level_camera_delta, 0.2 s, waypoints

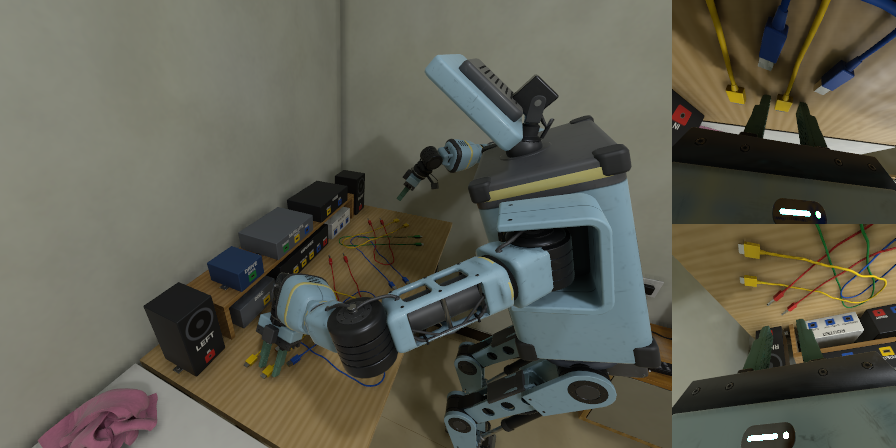R 277 541 1227, -44 87 23, -45 1 -89, 33. L -176 690 506, -28 87 -42, 83 -1 -56, 36. Base. Camera 706, -1 48 88, 100 1 0

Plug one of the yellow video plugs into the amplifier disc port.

L500499500501500500465
